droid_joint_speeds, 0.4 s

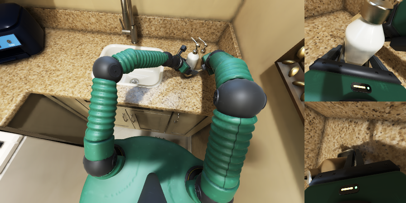R joints -18 35 -21 88 6 22 56, 706 -204 40, 60 -12 -79, -69 -59 -43, 9. L joints 9 51 41 82 14 12 -57, 693 -108 35, 52 -62 -59, -77 -64 -1, 99. Torso joints 559. Base. Camera 100 14 611, 45 10 -89, 23 -97 0

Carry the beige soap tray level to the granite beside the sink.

[0.00, -0.05, -0.01, -0.05, -0.01, 0.10, 0.00, 1.00, -0.02, -0.09, -0.03, -0.03, 0.01, 0.09, 0.06, 0.29, 0.000, 0.000, 0.000, 0.000]
